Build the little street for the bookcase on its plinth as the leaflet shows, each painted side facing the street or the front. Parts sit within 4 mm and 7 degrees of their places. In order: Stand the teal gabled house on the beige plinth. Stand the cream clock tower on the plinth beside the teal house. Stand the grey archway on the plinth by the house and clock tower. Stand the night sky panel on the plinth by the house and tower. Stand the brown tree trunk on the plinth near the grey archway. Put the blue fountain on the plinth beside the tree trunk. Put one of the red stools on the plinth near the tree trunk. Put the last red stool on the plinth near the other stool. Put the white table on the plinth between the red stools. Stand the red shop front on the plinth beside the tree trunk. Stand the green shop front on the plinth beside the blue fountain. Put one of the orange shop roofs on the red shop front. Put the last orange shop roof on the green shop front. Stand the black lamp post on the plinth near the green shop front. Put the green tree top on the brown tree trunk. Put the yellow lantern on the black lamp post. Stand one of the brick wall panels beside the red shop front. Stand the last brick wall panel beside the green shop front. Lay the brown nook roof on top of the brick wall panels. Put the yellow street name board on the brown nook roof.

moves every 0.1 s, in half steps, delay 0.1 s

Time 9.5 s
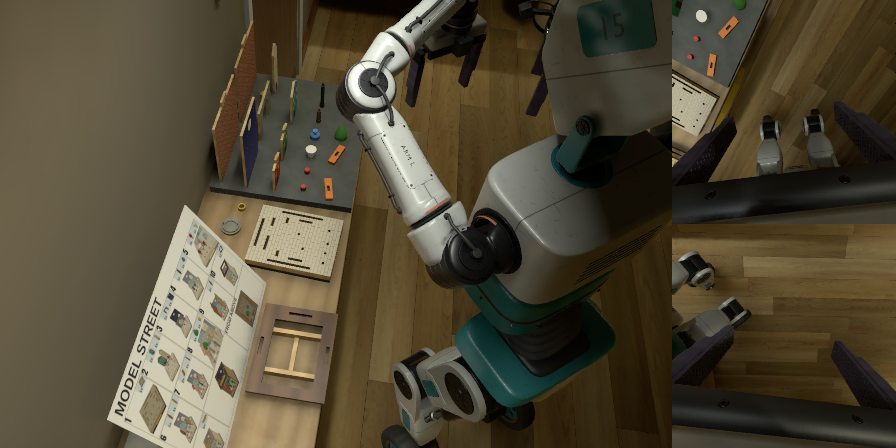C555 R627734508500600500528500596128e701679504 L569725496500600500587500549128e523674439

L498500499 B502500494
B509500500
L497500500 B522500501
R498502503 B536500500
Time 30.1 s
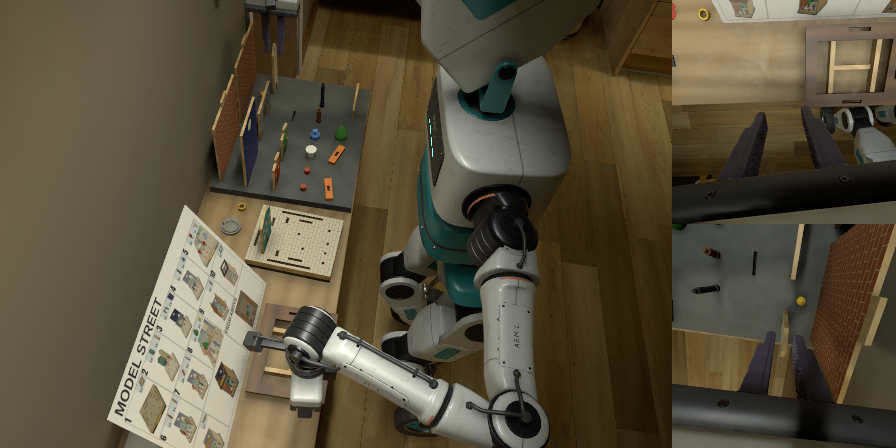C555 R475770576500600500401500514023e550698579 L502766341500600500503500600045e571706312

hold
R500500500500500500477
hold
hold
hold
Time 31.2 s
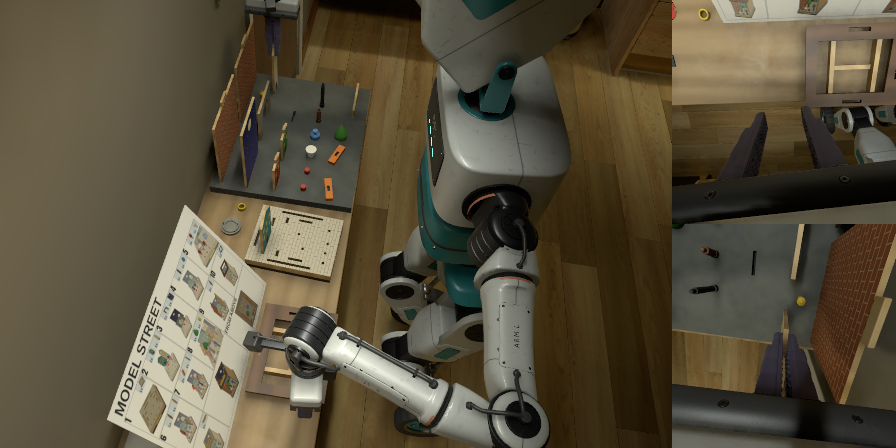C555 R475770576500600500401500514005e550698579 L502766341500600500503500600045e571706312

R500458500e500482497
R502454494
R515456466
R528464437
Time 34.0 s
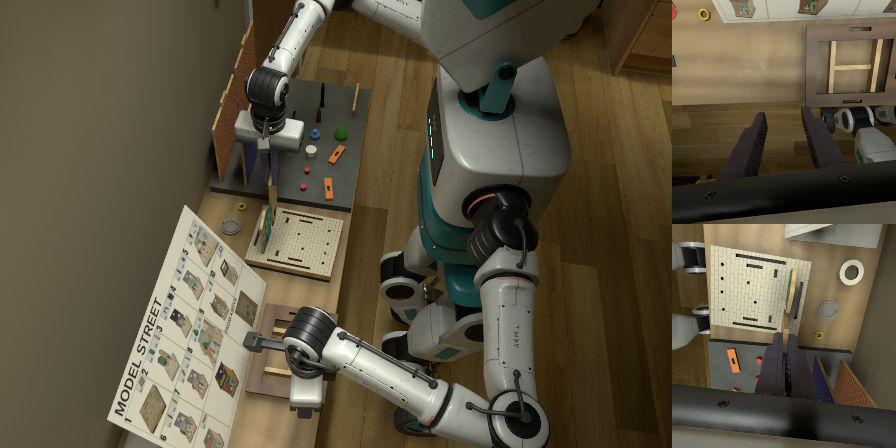C555 R481762460500600500402500520005e512684527 L502766341500600500503500600045e571706312

R499500502
hold
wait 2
R499502502
R499506502498502499500
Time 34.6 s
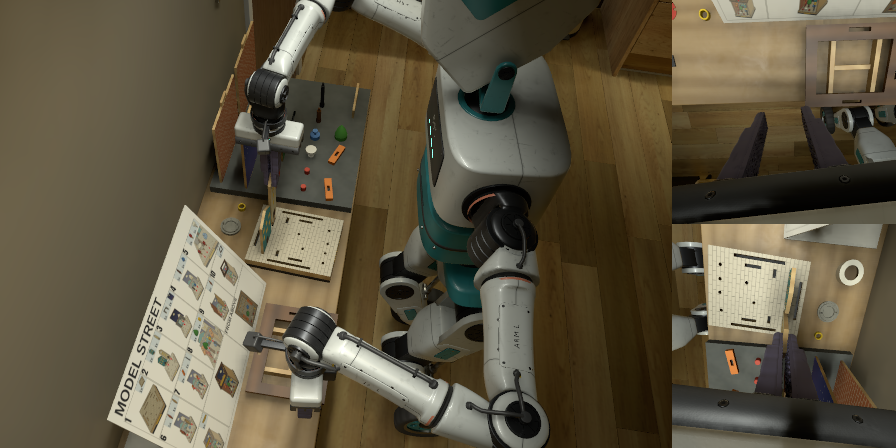C555 R480762460500600500402500520005e512684527 L502766341500600500503500600045e571706312

R500508503
R500510503
R500510500
R501510498
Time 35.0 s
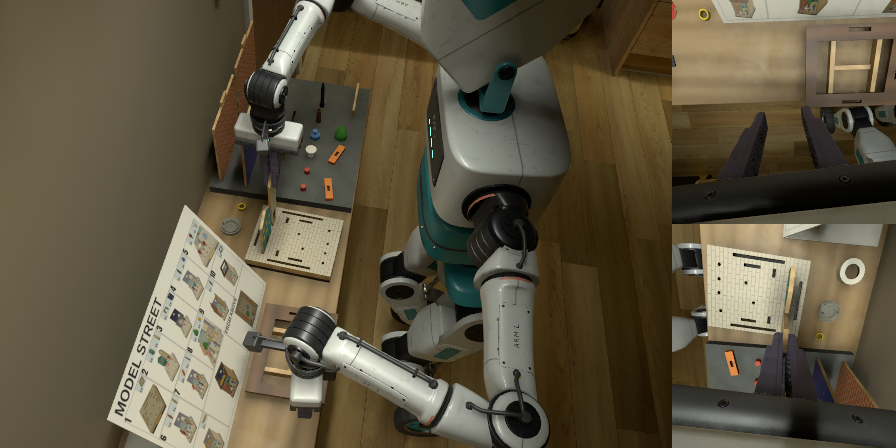C555 R480764461500600499402501521005e512685528 L502766341500600500503500600045e571706312

R500510500
R500510500
R500510500
R500510500
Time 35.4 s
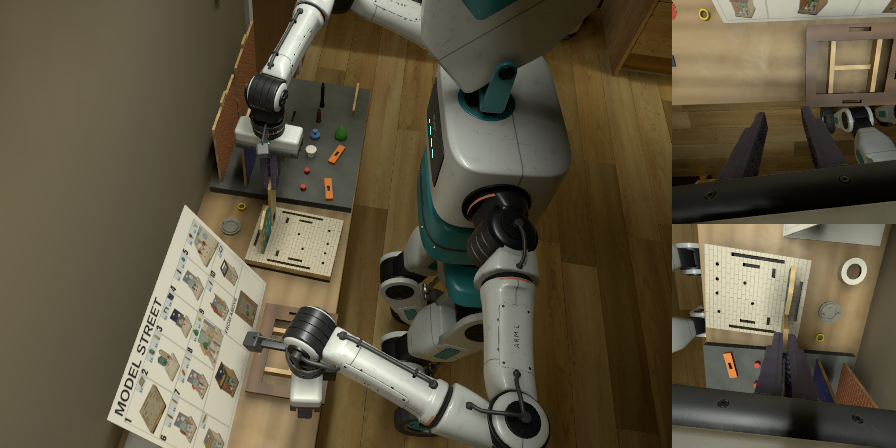C555 R480766461500600499402501521005e512686528 L502766341500600500503500600045e571706312

R500510500
R500510500
R500508500
hold
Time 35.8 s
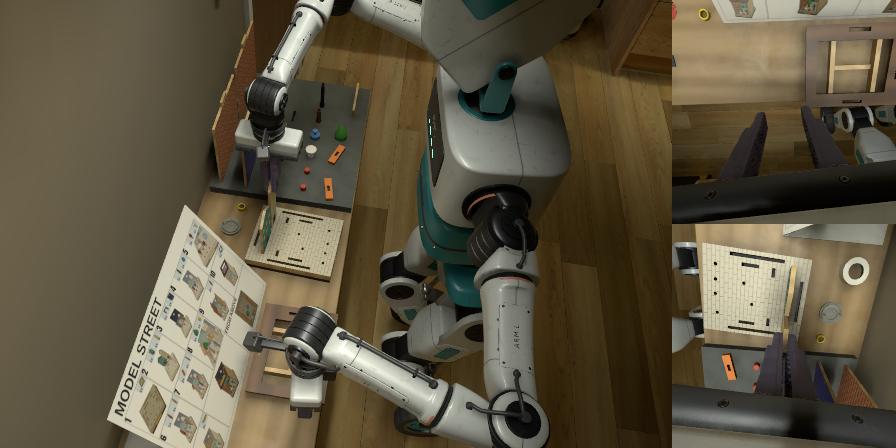C555 R480768461500600499402501521005e511687528 L502766341500600500503500600045e571706312

hold
R500502500
R500500500500500500510
R500500500500500500509
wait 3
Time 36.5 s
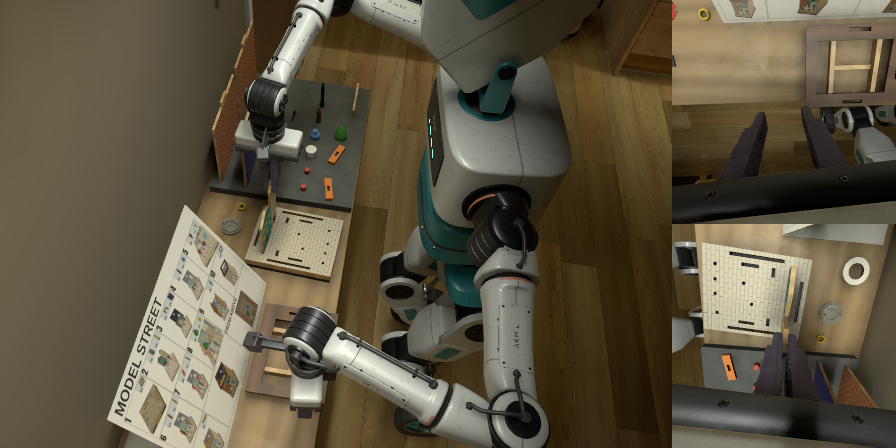C555 R480768461500600500402501521014e511687528 L502766341500600500503500600045e571706312

hold
hold
hold
R502482501
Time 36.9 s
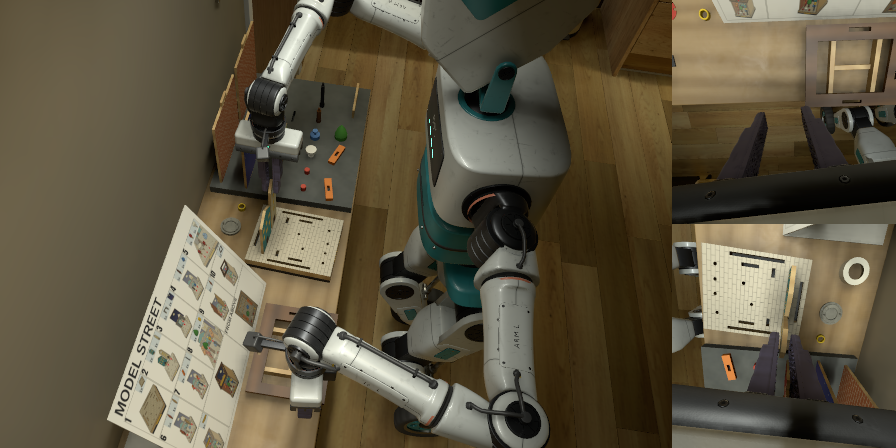C555 R480768461500600500402501521014e511687528 L502766341500600500503500600045e571706312

R502462501
R500442503
R500434510500500500503e513466507
R507456542e520472537
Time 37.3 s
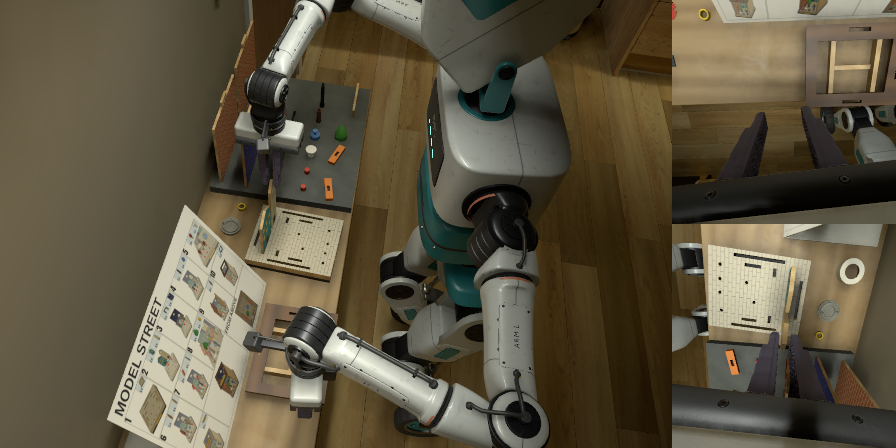C555 R480761461500600500402500521014e512684529 L502766341500600500503500600045e571706312

R514488577500498500505
R515512595
R516522598501498498500
R513524595501498498500e538514577
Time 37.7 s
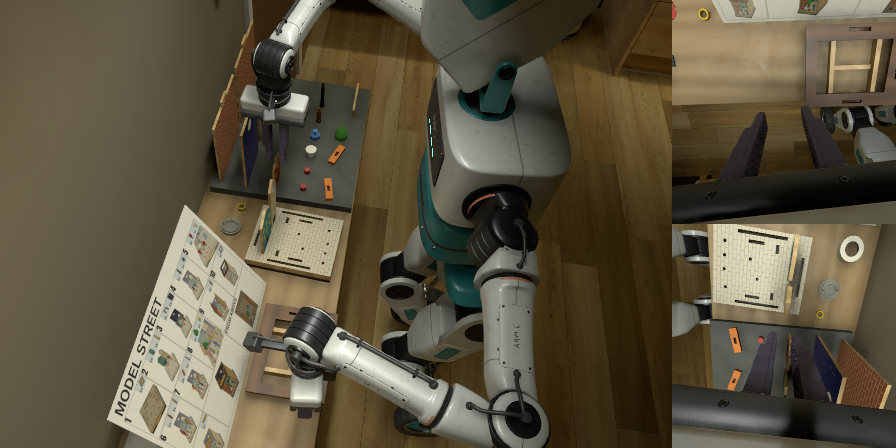C555 R483756475500600499402500520019e518682542 L502766341500600500503500600045e571706312

R507524596e542514572
R499522598502498501500e542518568
R493522599503496500503e539522558
R484522597e538522550
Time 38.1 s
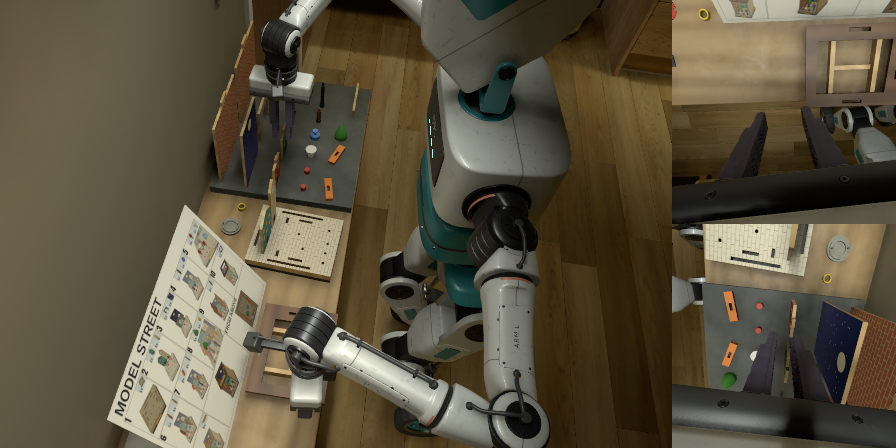C555 R485761496500600499402500518019e527686558 L502766341500600500503500600045e571706312

R475522596501498498500e536520543
R469520594500498500500e530518534
R466520591
R463518589502498501500
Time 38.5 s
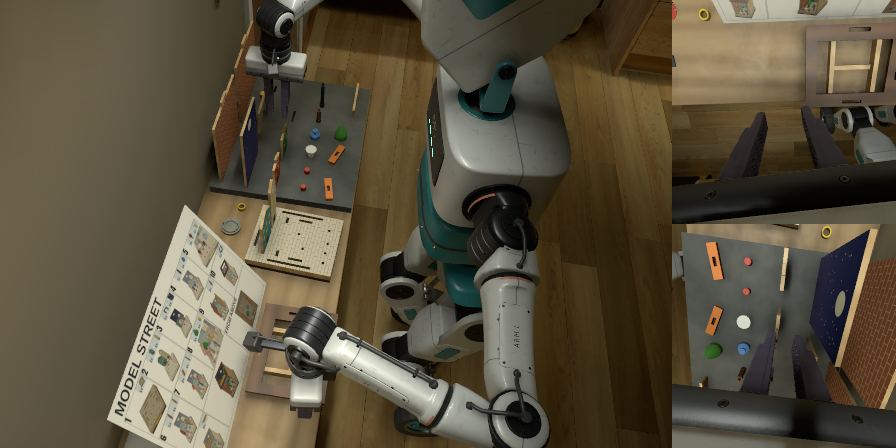C555 R480766517501600499401501516022e535690568 L502766341500600500503500600045e571706312

R461518588
R465518579502498501500
R473518565
R482520542
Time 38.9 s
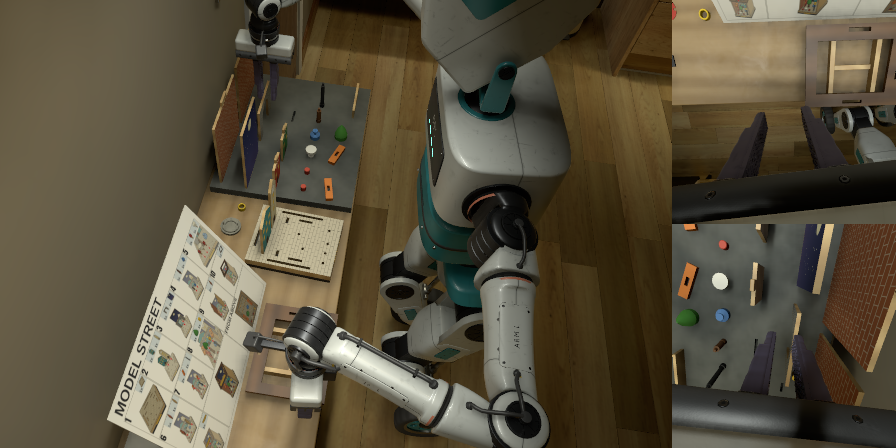C555 R473770536501600500401501515022e538695571 L502766341500600500503500600045e571706312

R492522519
R496514505
hold
hold
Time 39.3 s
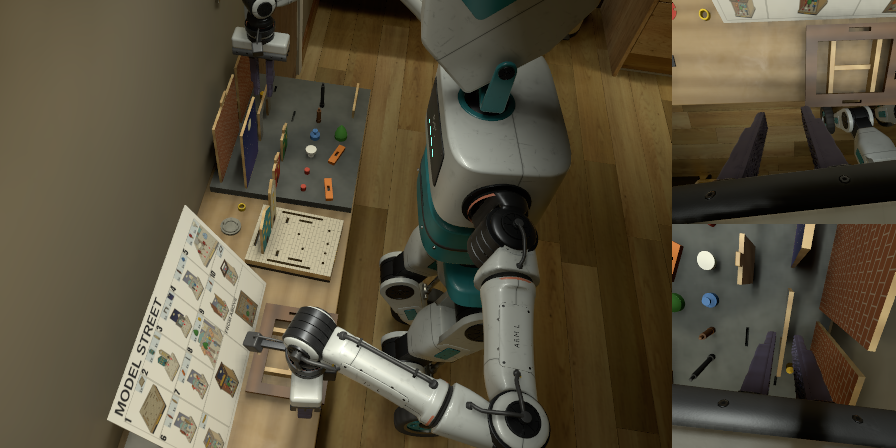C555 R470774542500600500401500515022e538697572 L502766341500600500503500600045e571706312

R500510500e497498498
R500520500e497500498
R498526499e498504499
R501530498
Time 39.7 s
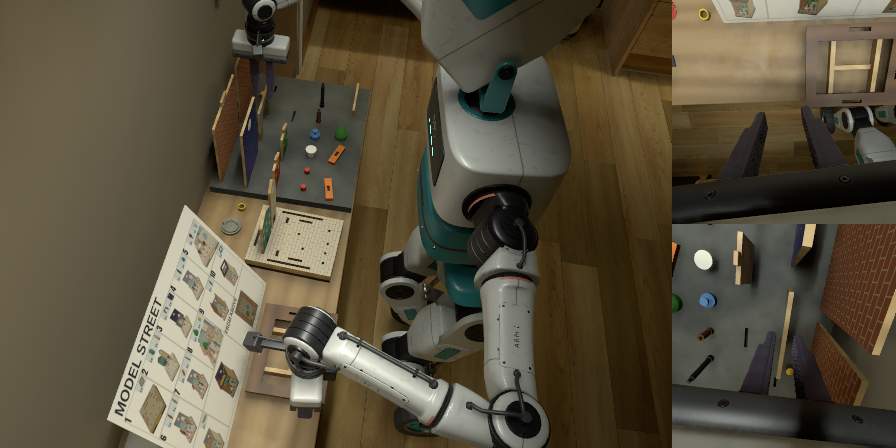C555 R470776542500600500401500515022e538697571 L502766341500600500503500600045e571706312

R500526500
R500520500
R500510500
hold
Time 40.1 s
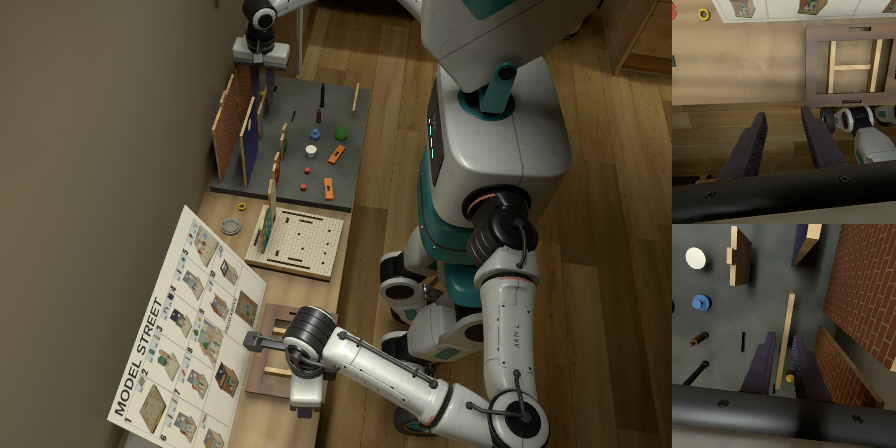C555 R470782542500600500401500515022e537699571 L502766341500600500503500600045e571706312

R500500500
R500500500500500500478
hold
hold
hold
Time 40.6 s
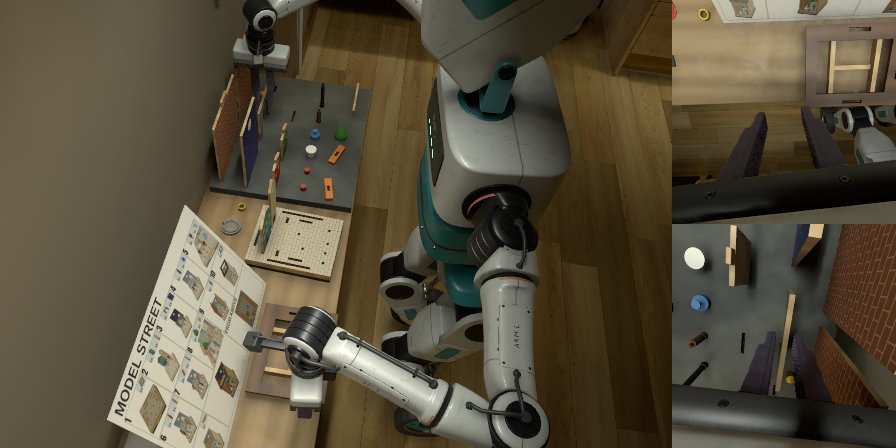C555 R470782542500600500401500515020e537699571 L502766341500600500503500600045e571706312

hold
hold
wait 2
R500486500
R500474500
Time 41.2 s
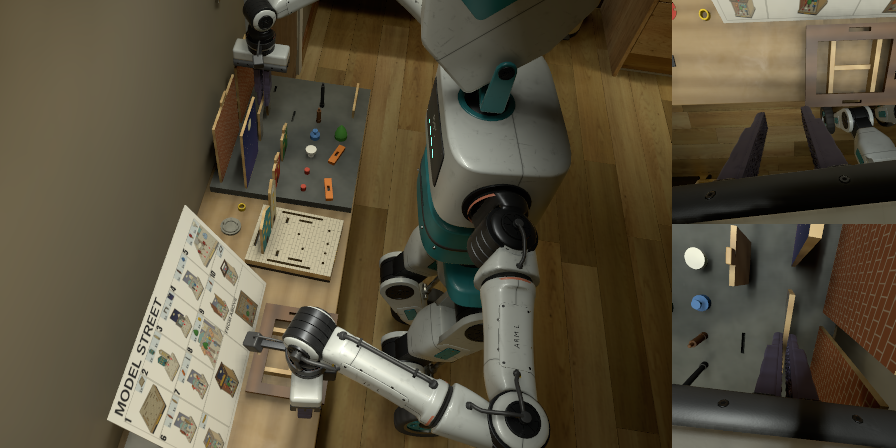C555 R470782542500600500401500515005e537699571 L502766341500600500503500600045e571706312

R500462500
R501452498
R504434488
R512422474e505466496
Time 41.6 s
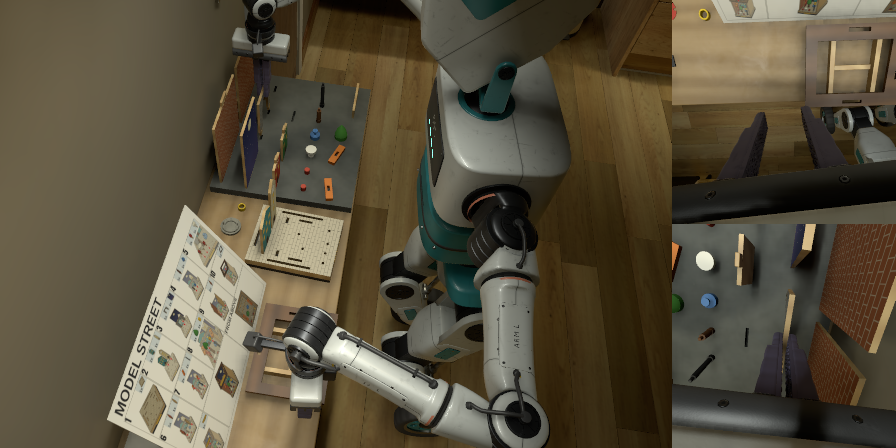C555 R470773541500600500401500515005e539696572 L502766341500600500503500600045e571706312

R523430448
R533448423
R538458414501502498500
R539462412
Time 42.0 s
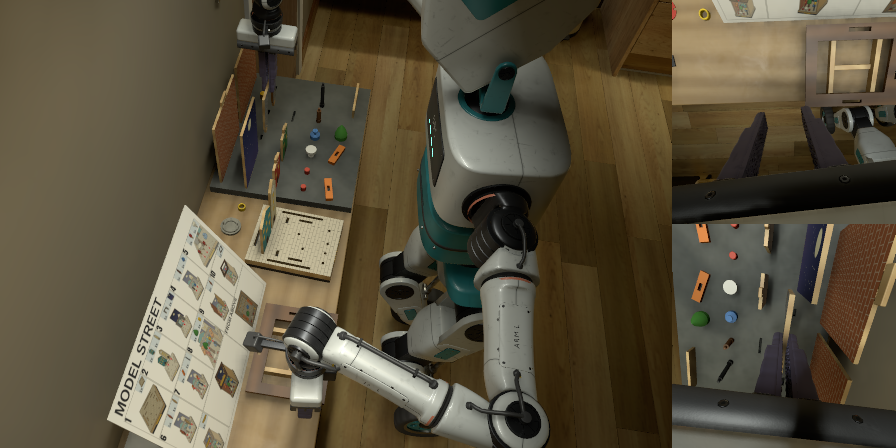C555 R476759529500600501401499515005e539690570 L502766341500600500503500600045e571706312

R540462410498502499500e485470477
R540464410e481468472
R534462409498502499500e476470465
R528460409e472468457
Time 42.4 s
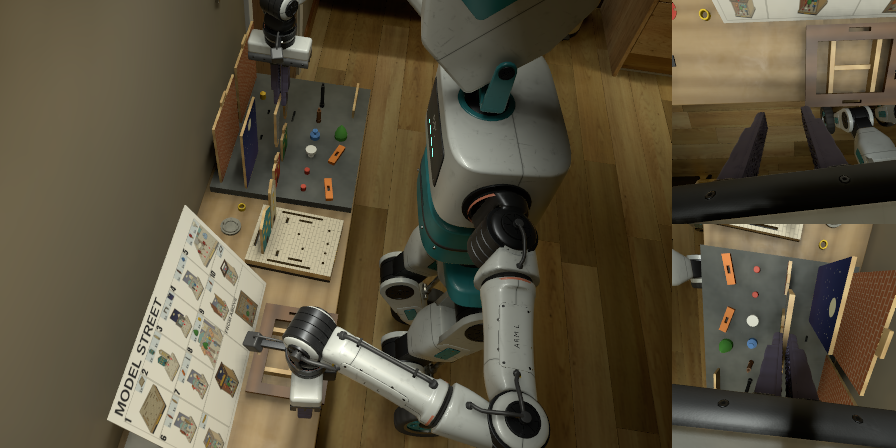C555 R484751509500600501401500517005e535684565 L502766341500600500503500600045e571706312

R524460409498502499500e470466449
R519460405e469466441
R512458405498502499500e466468434
R506458406e468468428
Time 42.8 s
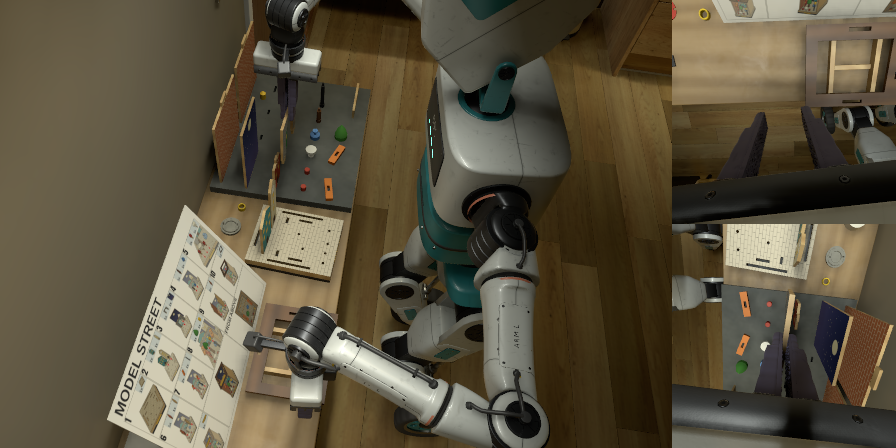C555 R488742489500600501402500518005e528677554 L502766341500600500503500600045e571706312

R499458406
R495458405499502502500
R495460405
R493468407e485480415
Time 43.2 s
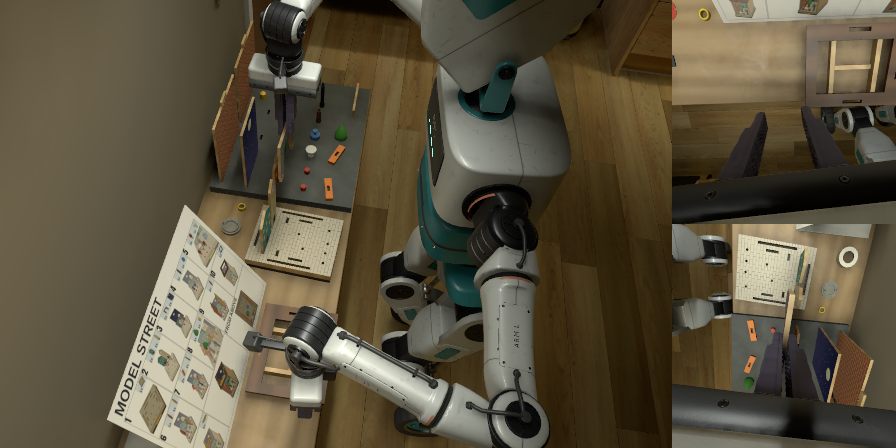C555 R488732468501600501402500519005e522670537 L502766341500600500503500600045e571706312

R492496418500502500500e486490423
R494528434e485508442
R495552459e484520471
R498566482e485526494
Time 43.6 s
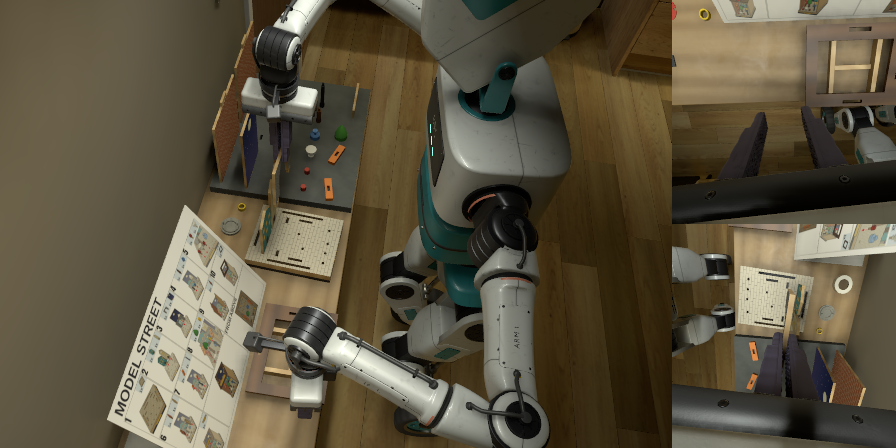C555 R487734451501600501402501520005e518669520 L502766341500600500503500600045e571706312

R499570494e488526506
R500570500
R500568500
R500568500
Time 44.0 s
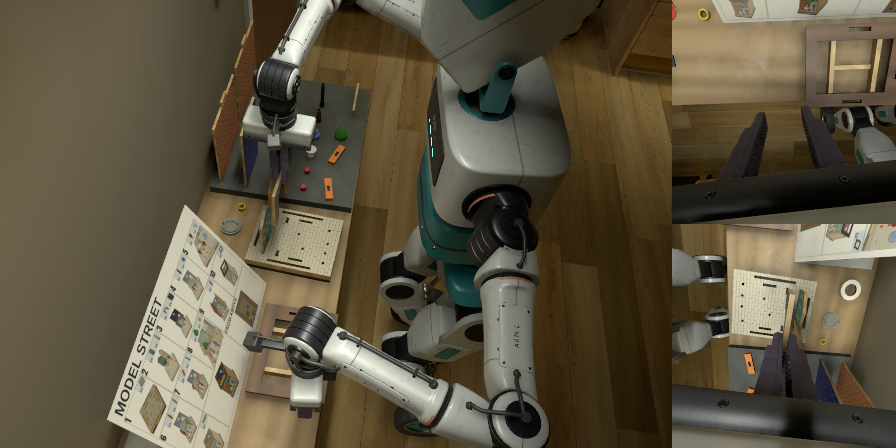C555 R486749450501600501402500520005e514675519 L502766341500600500503500600045e571706312

R502568501
R500568500e490526500
R500568500e491524499
R500564500e491526499
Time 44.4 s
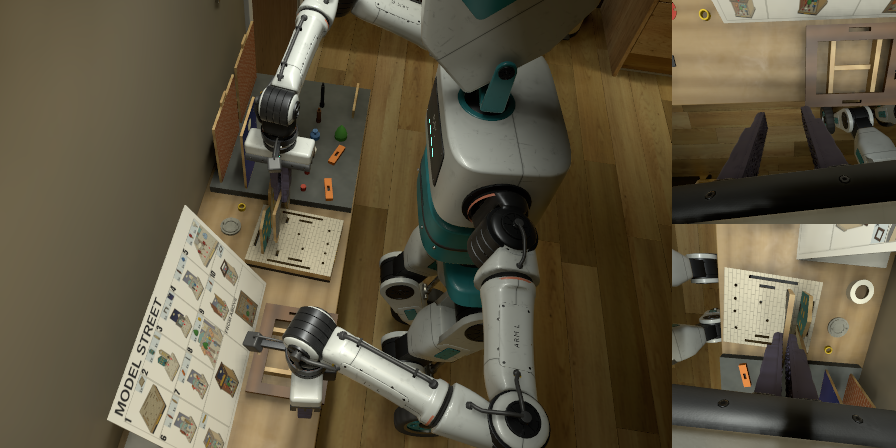C555 R486764450501600501402501520005e511681519 L502766341500600500503500600045e571706312

R500550500
R500534500
R500518500
hold
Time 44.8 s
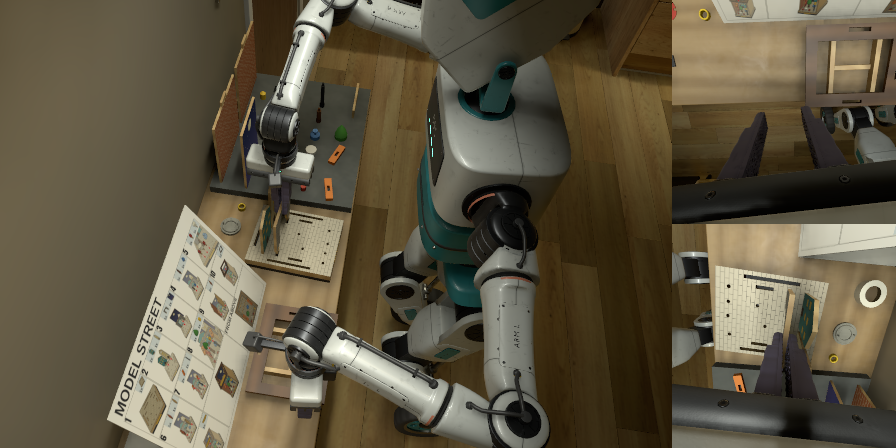C555 R486774450501600501402501520005e510687518 L502766341500600500503500600045e571706312

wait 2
R500500500
R499504502499500502500
R499510502
R500512500
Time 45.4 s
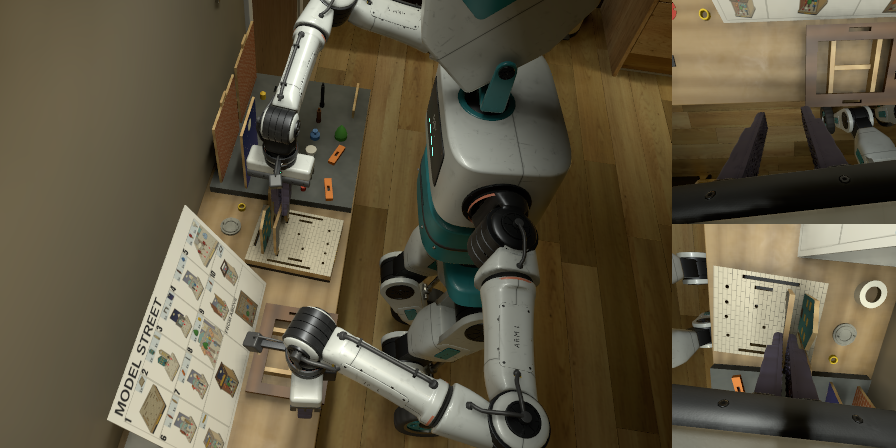C555 R486775450500600500402500520005e510687519 L502766341500600500503500600045e571706312

R500510500
R500508500
R500510500
R500510500
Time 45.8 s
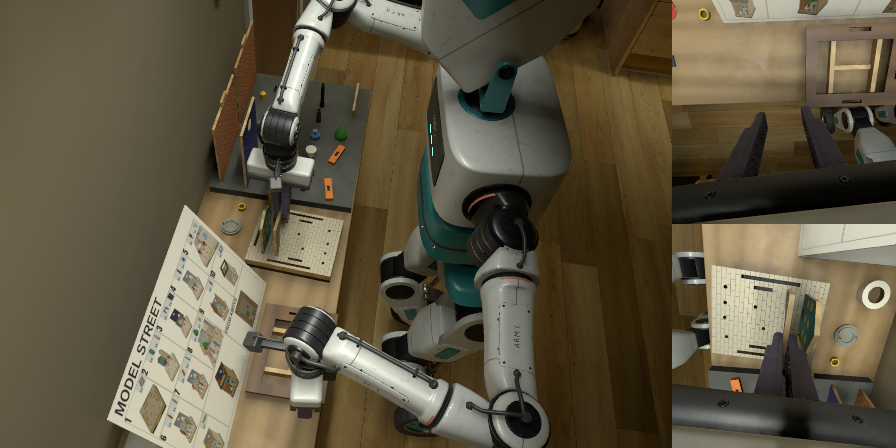C555 R486777450500600500402500520005e509688519 L502766341500600500503500600045e571706312

R500510500
R500510500
R500510500
R500508500
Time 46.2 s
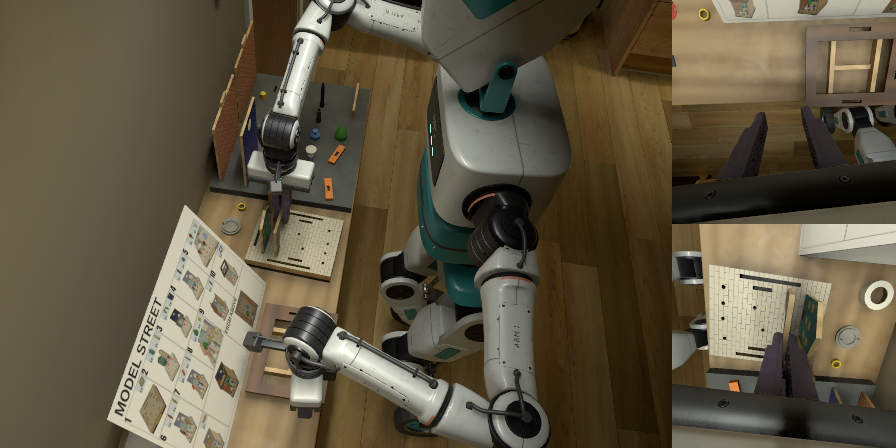C555 R486780450500600500402500520005e509690518 L502766341500600500503500600045e571706312

R500506500
hold
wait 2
R500500500498500499510
R500500500498500499509
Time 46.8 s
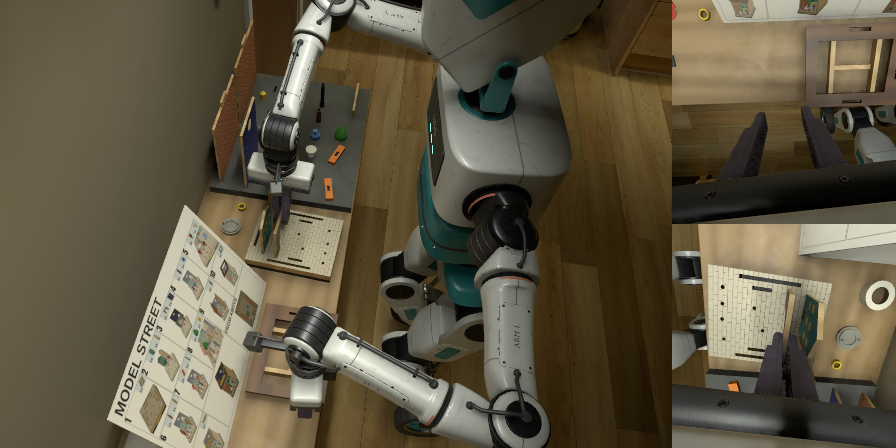C555 R486780450500600500402500520005e509690518 L502766341500600500503500600045e571706312

hold
hold
hold
hold
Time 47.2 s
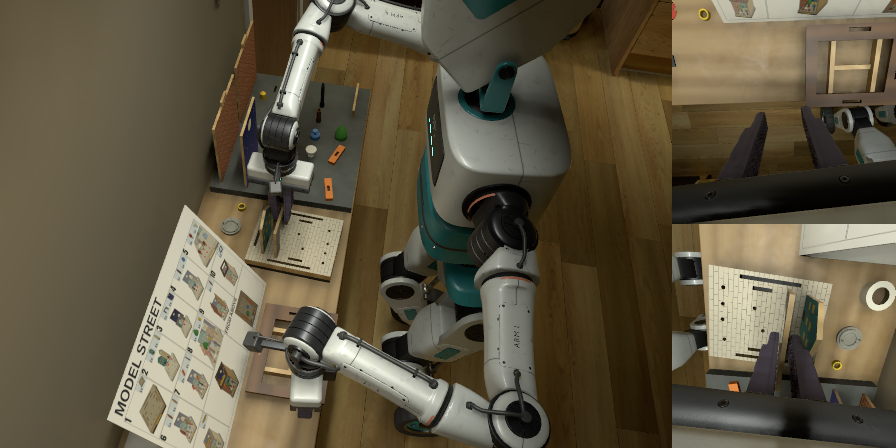C555 R486780450500600500402500520014e509690519 L502766341500600500503500600045e571706312

hold
hold
hold
hold
